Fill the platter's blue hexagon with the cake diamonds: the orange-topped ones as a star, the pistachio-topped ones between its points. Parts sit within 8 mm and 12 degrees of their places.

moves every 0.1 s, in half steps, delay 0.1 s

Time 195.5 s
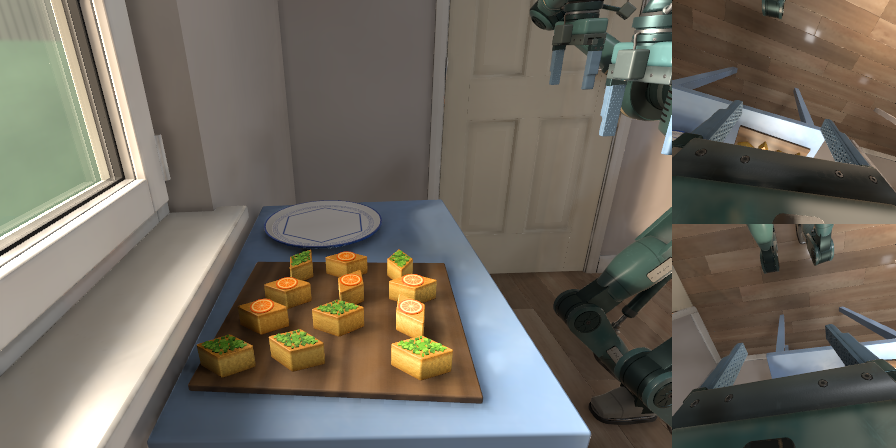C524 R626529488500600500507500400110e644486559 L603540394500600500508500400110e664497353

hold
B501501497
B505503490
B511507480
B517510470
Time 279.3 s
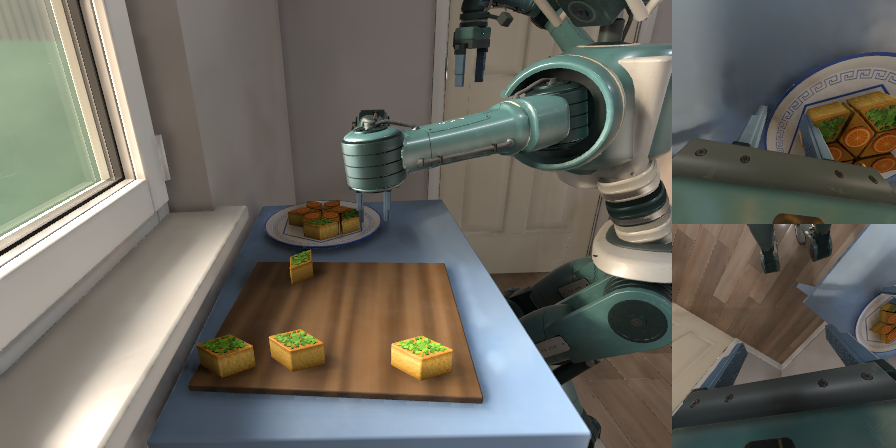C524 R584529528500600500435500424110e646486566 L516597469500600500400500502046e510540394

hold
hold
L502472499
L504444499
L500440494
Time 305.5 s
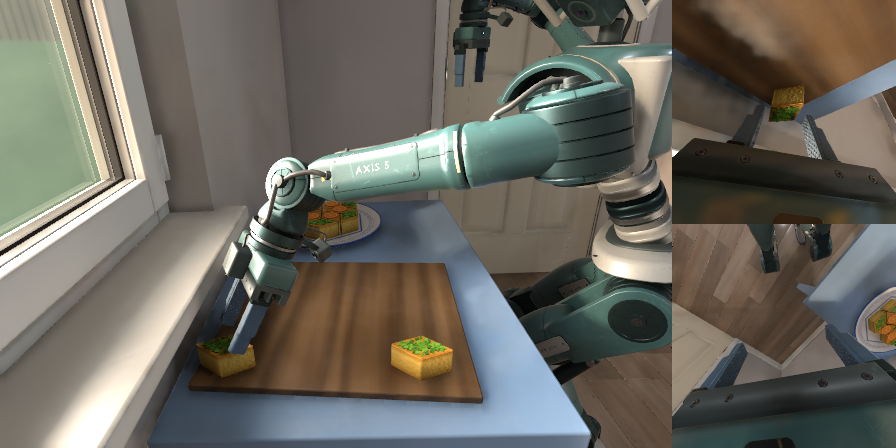C524 R583529528500600500435500424110e646486566 L459590359455587479541500409053e554524346

L489522495500500500497
hold
L498502499500500500497
hold
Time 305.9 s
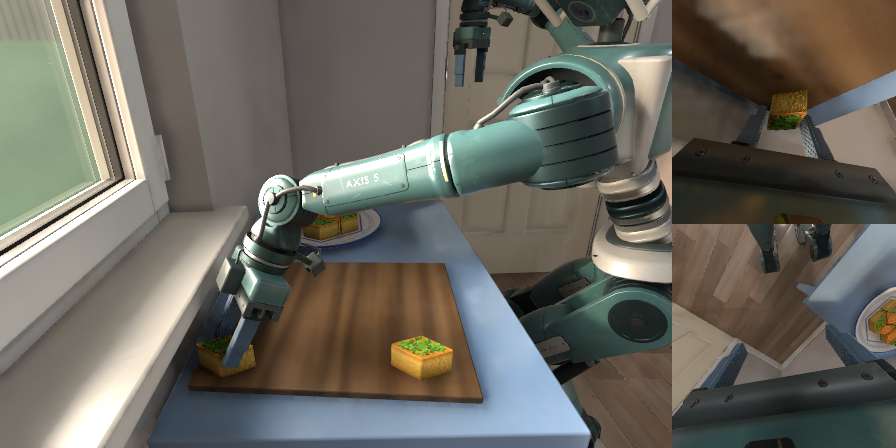C524 R583529528500600500435500424110e646486566 L457594358455587479541500409045e551525348

L500500500500500500497
hold
L500500500500500500497
hold
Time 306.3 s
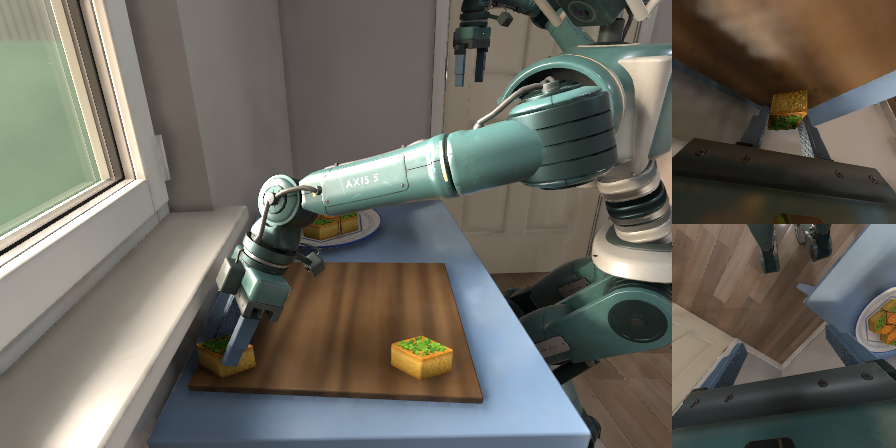C524 R584529528500600500435500424110e646486566 L457594358455587479541500409040e550525348

L500500500500500500497
hold
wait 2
L502498501502500501497
L508484500
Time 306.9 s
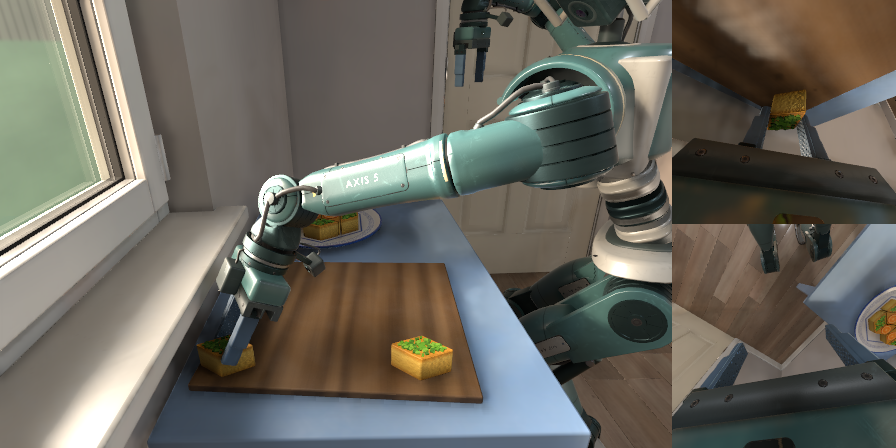C524 R584529528500600500435500424110e646486566 L457594358455587479541500409038e550525348

L516470501
L527458506e529498488
L535452515500500500497
L534452533
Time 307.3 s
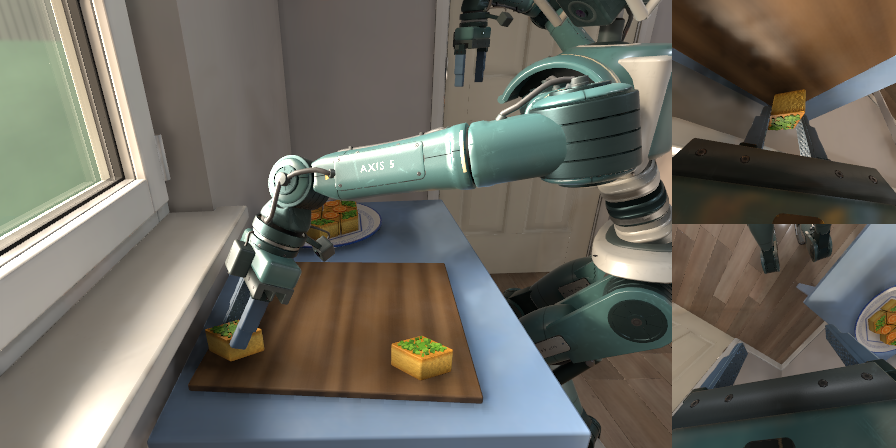C524 R583529528500600500435500424110e646486566 L462587359454587480541501409036e555524346

L529460550500498500500
L520472573
L512484593498498499497
L506494602
